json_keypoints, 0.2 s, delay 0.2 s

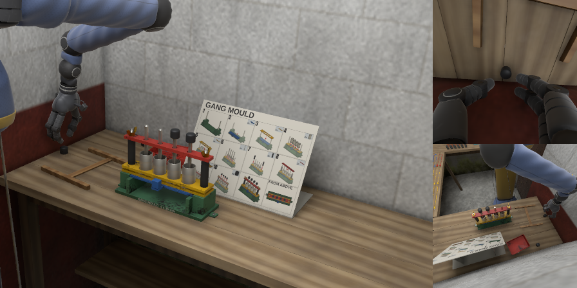R 659 278 75, -2 17 -98, -99 -12 0, 42, tips 0 -33 177, 15 31 178, -15 32 178. Base. Camera -565 -1238 860, 76 52 -39, 58 -81 6
{"arm": {"points": [661.4, 257.0, 193.6, 689.6, 281.3, 75.4, 628.1, 274.0, 75.5], "thumb": [0.0, -32.8, 176.6], "index": [15.2, 31.5, 178.0], "middle": [-15.2, 31.7, 178.4]}, "base": [0.0, 0.0, 0.000]}

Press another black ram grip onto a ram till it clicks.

{"arm": {"points": [660.6, 256.0, 153.0, 689.7, 280.3, 34.9, 628.0, 273.0, 34.6], "thumb": [0.0, -33.5, 176.6], "index": [15.2, 32.3, 178.2], "middle": [-15.2, 31.6, 178.5]}}
